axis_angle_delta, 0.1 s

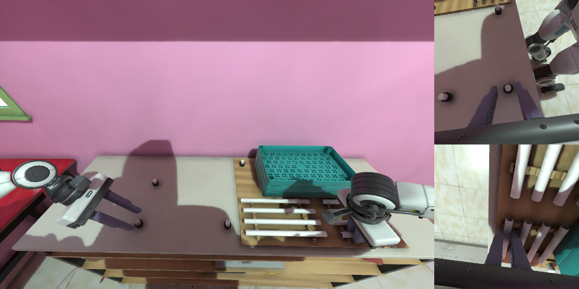R 320 -423 27, -1 -42 -91, 100 -2 0, 13. L 361 271 43, 0 -53 -85, -100 1 0, 42. Base. Head 0 40. Camera 155 0 522, 77 0 -64, 0 -100 0

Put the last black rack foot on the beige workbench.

right position: 0.0 0.0 0.0; gripper: 0.0
left position: 2.4 -2.7 2.4; rotation: -0.01 -0.01 1.00 1.8
base: 0.0 0.0 0.0
